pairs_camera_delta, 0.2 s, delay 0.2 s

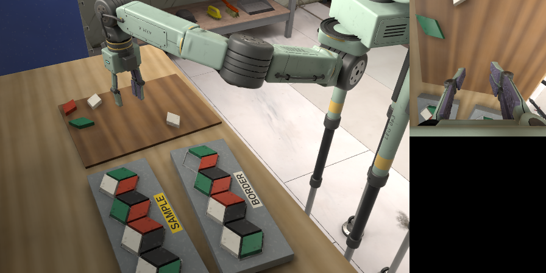R -212 -113 1108, 2 78 63, 75 -43 51, 50. Camera 712, 0 -78 -63

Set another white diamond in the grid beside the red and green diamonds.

position x=-86 y=-36 z=+55 rotation rx=+0.2 ry=+1.8 rz=+2.3
